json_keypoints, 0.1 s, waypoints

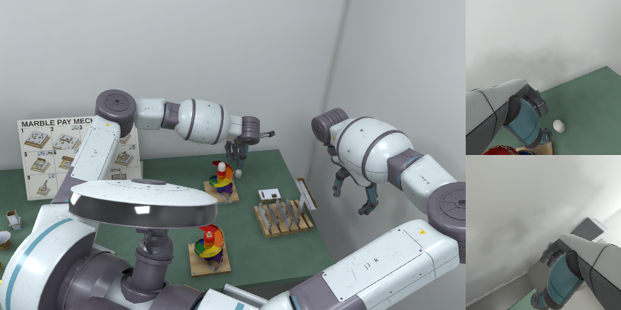R 689 -356 231, -2 0 -100, -38 -92 0, 71, tips 22 12 153, 34 103 155, 9 104 155. L 890 98 84, 0 -1 -100, -66 -75 1, 34, tips 21 -31 153, 33 -85 154, 9 -86 154. Base. Camera -194 -294 979, 75 28 -60, 38 -92 5
{"right": {"points": [691.3, -356.8, 351.1, 706.6, -314.4, 230.9, 671.8, -398.5, 231.2], "thumb": [21.9, 12.0, 153.3], "index": [34.2, 103.1, 155.0], "middle": [9.5, 103.7, 154.9]}, "left": {"points": [890.8, 98.6, 204.3, 872.4, 77.6, 84.5, 908.3, 118.1, 84.1], "thumb": [21.3, -30.6, 153.1], "index": [33.3, -84.8, 154.3], "middle": [9.1, -85.5, 154.0]}, "base": [0.0, 0.0, 0.000]}

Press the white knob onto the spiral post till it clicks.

{"right": {"points": [690.9, -356.2, 350.9, 706.8, -314.2, 230.5, 671.7, -398.7, 231.2], "index": [34.2, 102.9, 154.9], "middle": [9.4, 104.5, 154.9]}, "left": {"points": [898.6, 92.8, 180.7, 879.7, 71.8, 60.9, 916.3, 112.4, 60.5], "thumb": [21.5, -30.5, 152.9], "index": [33.3, -85.4, 154.1], "middle": [9.1, -85.9, 154.2]}, "base": [0.0, 0.1, 0.000]}
